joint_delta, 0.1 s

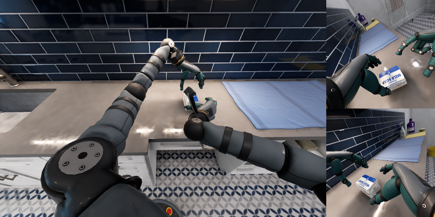R joints 90 -6 -101 95 -160 83 -20, 487 203 1010, 48 67 -57, 86 -50 14, 90, tips 15 -6 125, 23 99 126, 6 99 125, -10 40 66, -21 39 60. L joints 74 41 -29 51 84 -92 -39, 559 286 1027, -4 -20 -98, -72 69 -11, 84, tips 15 3 124, 21 -96 126, 4 -96 125, -12 -97 122, -28 -97 106. Torso joints 706. Camera 116 60 1350, 50 49 -71, 70 -72 0

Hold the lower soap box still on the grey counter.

R471492503479467498505499t500500500i500500500m500499500l500500499 L504484498458501508460501t500500500m500501500r500500500l500500500 T502
